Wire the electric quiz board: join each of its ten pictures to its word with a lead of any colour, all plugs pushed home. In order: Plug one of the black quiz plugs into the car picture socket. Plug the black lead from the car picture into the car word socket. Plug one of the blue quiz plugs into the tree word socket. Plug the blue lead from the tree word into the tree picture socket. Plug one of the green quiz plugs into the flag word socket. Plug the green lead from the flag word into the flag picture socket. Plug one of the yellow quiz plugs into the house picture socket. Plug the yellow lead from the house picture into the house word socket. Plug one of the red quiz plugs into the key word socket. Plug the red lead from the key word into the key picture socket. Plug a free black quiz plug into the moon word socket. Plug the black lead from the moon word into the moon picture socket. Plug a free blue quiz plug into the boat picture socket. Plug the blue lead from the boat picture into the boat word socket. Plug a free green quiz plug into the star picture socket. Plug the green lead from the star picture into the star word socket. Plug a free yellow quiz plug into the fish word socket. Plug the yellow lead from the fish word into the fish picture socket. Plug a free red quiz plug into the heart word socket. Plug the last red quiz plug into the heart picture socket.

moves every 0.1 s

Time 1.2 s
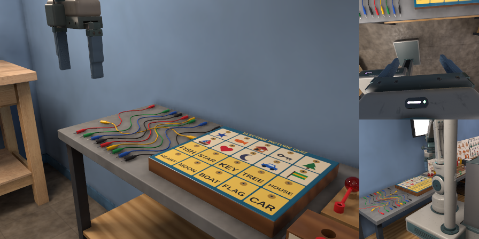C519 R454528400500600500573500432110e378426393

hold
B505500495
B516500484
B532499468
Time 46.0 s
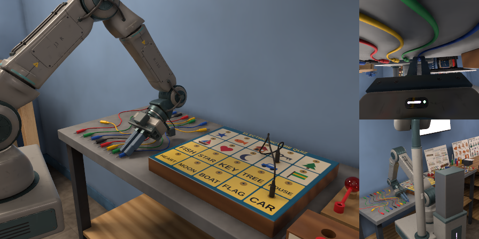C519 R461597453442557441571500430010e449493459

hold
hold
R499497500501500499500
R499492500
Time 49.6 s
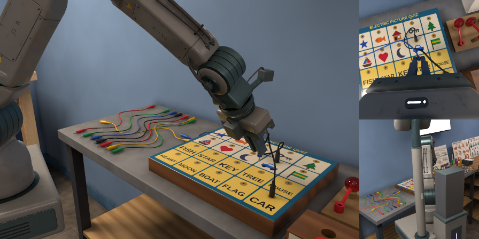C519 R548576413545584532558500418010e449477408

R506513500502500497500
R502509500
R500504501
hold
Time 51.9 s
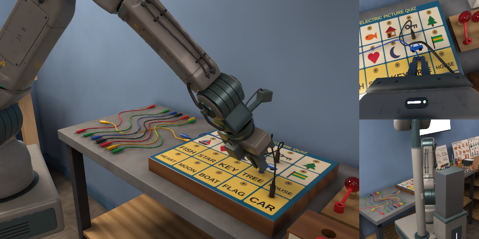C519 R549586413547582533558500418010e454481404

R500500500
hold
hold
R500500500500500501510
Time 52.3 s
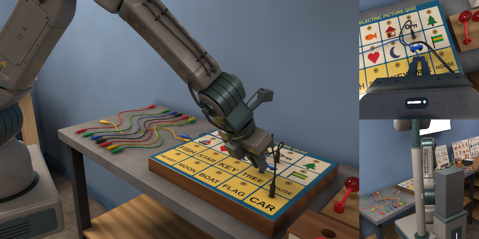C519 R549586413547582533558500418010e454481405

R500500500500500501506
hold
hold
R499499500
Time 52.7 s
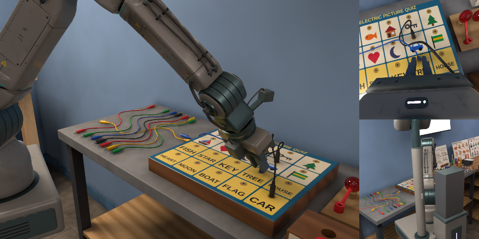C519 R549586413546583533558500418016e455481405

R496494498
R493487495
R489478492499500501500
R486470491497500503500
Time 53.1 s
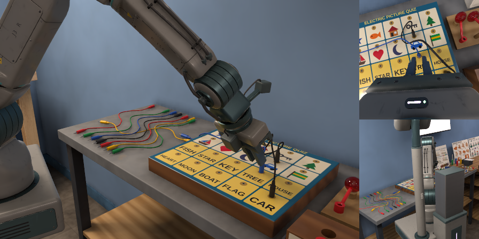C519 R546579410545583532558500418016e451478405

R488462493496500506500
R493457496496500507500
R497455498495500508500
R498455498495500508500
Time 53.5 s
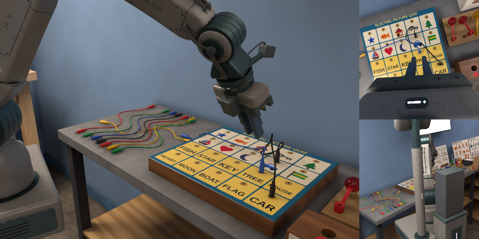C519 R543561409537589526558500418016e443473410

R499461499495500507500
R500470499496500505500
R500483500498500503500
hold
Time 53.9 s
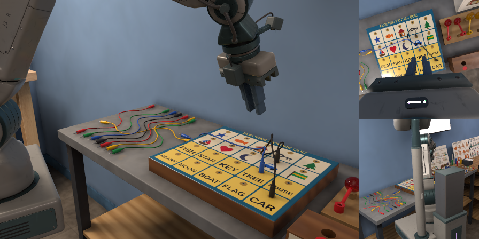C519 R543550408531592522558500418016e441472413

hold
hold
hold
hold
R498500505499502501508
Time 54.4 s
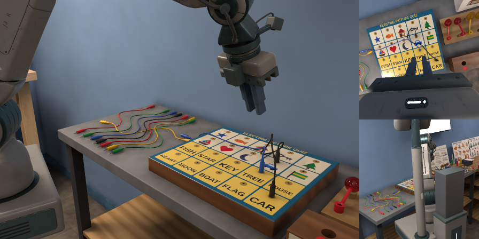C519 R543550408531593522557500418020e441472413

R495500512498505503500
R490500522496508506500
R487501530495511509500
R485501536495513510500
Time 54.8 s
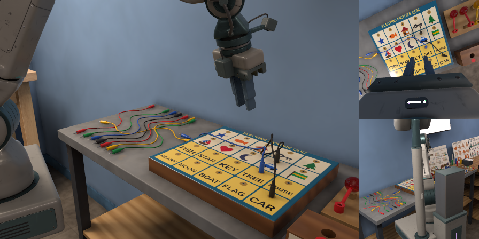C519 R538550419524596513546500411024e439471418

R484501537495515511500
R483500537496515512500
R484500538496515512500e504507525
R485501538497514512500
